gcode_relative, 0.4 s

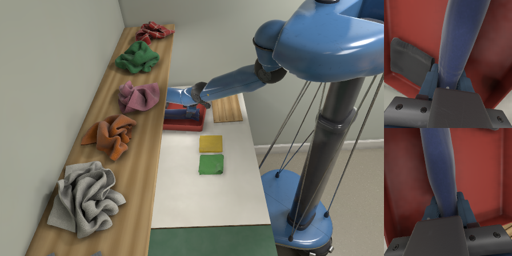R 603 181 812, 44 -8 -89, 62 -69 37, 34. L 725 285 810, 25 -28 -93, -62 69 -37, 36. Base. Camera -376 985 1855, 56 -47 -68, -69 -72 -8

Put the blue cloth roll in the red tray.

T1 G91 G1 X-6.8 Y7.8 Z-5.7 A0.0 B0.0 C0.0 S24.9
T2 G91 G1 X-6.9 Y9.0 Z-5.5 A0.0 B0.0 C0.0 S27.4
